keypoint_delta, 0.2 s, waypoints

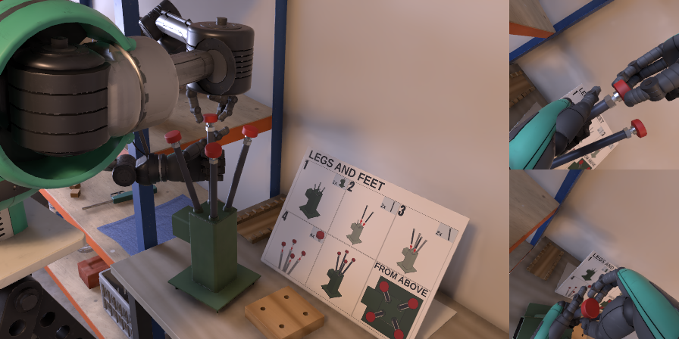R -87 500 1144, 1 98 -20, 87 9 48, 31, tips 14 24 124, 24 70 125, 6 70 124, -9 41 58, -22 39 53. L -42 580 1096, 87 -15 -47, -49 -18 -85, 0, tips 64 -97 78, 23 -44 57, 5 -45 54, -12 -44 54, -28 -42 62. Base. Camera 897, 1 48 88, 100 -1 0

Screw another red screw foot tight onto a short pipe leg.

R500500499498499494500502506t500497500i500501500m500501500r500500502l501500502 L498499498501505501501505501t500502502i500499499m500498499r500499498l500500499 B500500500
